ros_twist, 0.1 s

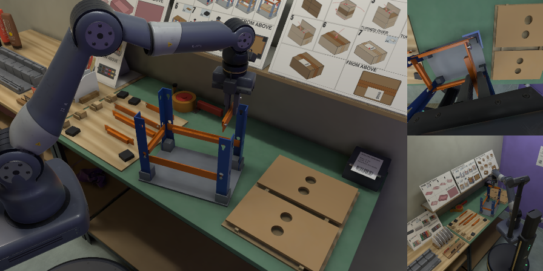R 620 -97 293, 0 0 -100, 60 -80 0, 12. Base. Camera 120 -721 817, 43 66 -62, 85 -53 2

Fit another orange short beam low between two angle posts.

twist: {linear: {x: 0.003, y: -0.002, z: -0.054}, angular: {x: 0.00, y: 0.00, z: 0.00}}
gripper: {position: 0.000}
cmd_vel: {linear: {x: 0.000, y: 0.000}, angular: {z: 0.00}}
